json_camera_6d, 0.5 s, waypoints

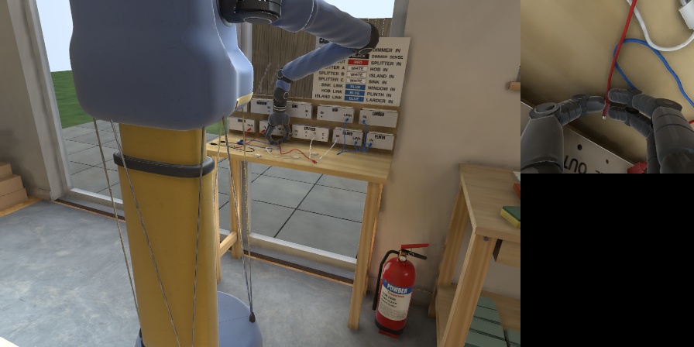R 91 -160 1826, -4 89 45, -97 7 -24, 3, tips 0 -15 158, 15 10 160, -15 12 160. Camera 1377, 1 -93 -37
{"arm": {"position": [0.091, -0.160, 1.826], "rotation": [0.243, 0.449, -0.860, -0.969, 0.073, -0.236], "gripper": 0.003, "thumb": [0.000, -0.015, 0.158], "index": [0.015, 0.010, 0.160], "middle": [-0.015, 0.012, 0.160]}}

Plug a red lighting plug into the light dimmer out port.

{"arm": {"position": [0.091, -0.162, 1.824], "rotation": [0.248, 0.452, -0.857, -0.968, 0.071, -0.242], "gripper": 0.000, "thumb": [0.000, -0.011, 0.156], "index": [0.015, 0.009, 0.159], "middle": [-0.015, 0.009, 0.159]}}
